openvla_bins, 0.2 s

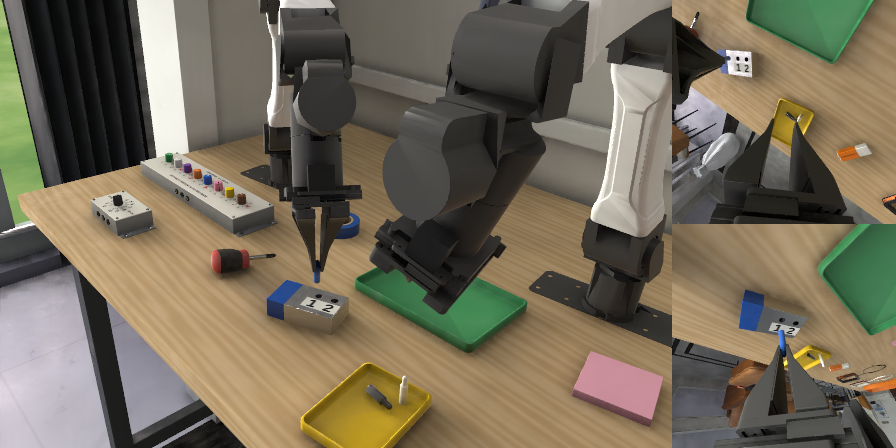R -22 46 717, 3 100 5, 99 -4 11, 7. L 89 56 581, -32 72 61, 77 58 -28, 26. Camera 445, 2 -89 -46

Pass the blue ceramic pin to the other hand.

128 134 135 138 130 125 0 137 129 122 119 129 131 87
